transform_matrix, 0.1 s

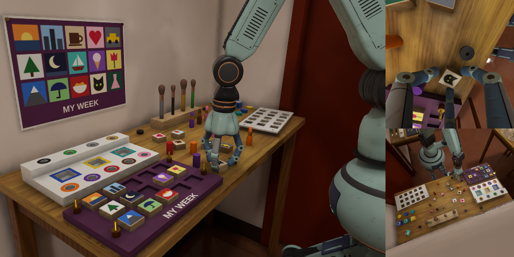R 341 110 22, 2 0 -100, -91 40 -1, 48, tips 0 -32 146, 28 16 146, -28 16 146. Base. Camera 116 808 370, 38 -86 -33, -91 -42 4
matrix: -0.404 -0.915 0.016 0.341 -0.915 0.404 0.003 0.110 -0.009 -0.013 -1.000 0.022; gripper: 0.048; thumb: 0.000 -0.032 0.146; index: 0.028 0.016 0.146; middle: -0.028 0.016 0.146
base: 0.000 0.000 0.000

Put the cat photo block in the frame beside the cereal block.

matrix: -0.404 -0.915 0.017 0.341 -0.915 0.404 0.003 0.110 -0.010 -0.014 -1.000 0.023; gripper: 0.046; thumb: 0.000 -0.027 0.146; index: 0.023 0.013 0.146; middle: -0.023 0.014 0.146
